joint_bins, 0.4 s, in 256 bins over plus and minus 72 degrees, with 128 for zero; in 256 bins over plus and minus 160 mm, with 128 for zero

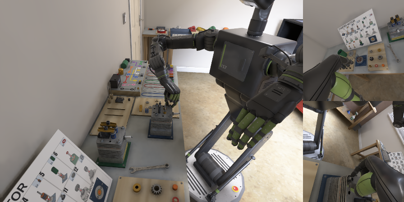R joints 73 51 -83 115 107 -60 -73, 367 -92 131, 21 14 -97, -55 84 0, 6, tips 15 33 124, 16 63 125, 6 45 63, -10 43 56, -22 41 51. L joints 54 70 -16 123 76 -102 37, 405 344 339, 0 0 -100, -100 0 0, 96, tips 15 12 123, 21 -106 124, 4 -106 125, -13 -107 122, -28 -104 102. Torso joints 444. Base. Camera 780 530 652, -36 -74 -56, -90 43 2

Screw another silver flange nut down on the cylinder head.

130 109 130 104 143 89 78 16 128 127 128 128 128 128 128 127 130 128 126 130 127 128 129 128 128 128 128 128 128 128 255 128 128 128 128 128 128 128 128 128 128 128 128 128 128 128 128 128 128 128
